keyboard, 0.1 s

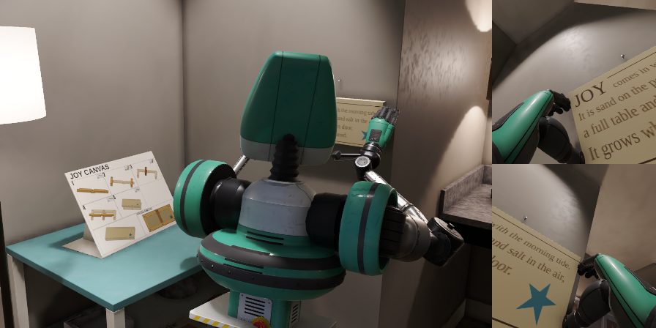R 454 251 1613, 54 -1 84, 4 -100 -4, 86, tips 9 -3 124, 16 98 125, 4 97 126, -13 98 122, -28 99 105. L 168 250 1839, 72 0 70, 6 100 -6, 86, tips 7 4 124, 16 -97 125, 4 -97 125, -13 -99 122, -28 -97 106. Base. Camera 676, 0 23 97, 100 -1 0

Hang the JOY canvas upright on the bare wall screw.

R> r5 x4 L> r5 x1
